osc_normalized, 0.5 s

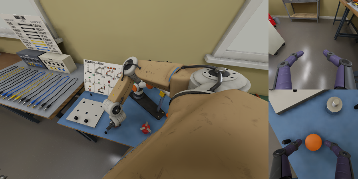R 349 -168 16, 34 -3 -94, -6 -100 0, 64, tips 0 -41 146, 0 40 146. L 520 400 113, 65 56 -52, 64 -76 -2, 56, tips 0 36 146, 0 -36 146. Base. Head -49 47. Camera 72 -59 662, 45 -52 -73, -75 -66 0

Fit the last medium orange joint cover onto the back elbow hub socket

[-0.002, 0.003, -0.009, 0.000, 0.000, 0.000, 0.23, 0.000, 0.052, -0.002, 0.000, -0.055, 0.000, 0.000, 0.000, 0.000, 0.000, 0.000, 0.000, 0.11, 0.000, 0.000, 0.000, 0.000, 0.000, 0.000, 0.000, 0.000, 0.000, 0.000, 0.000]
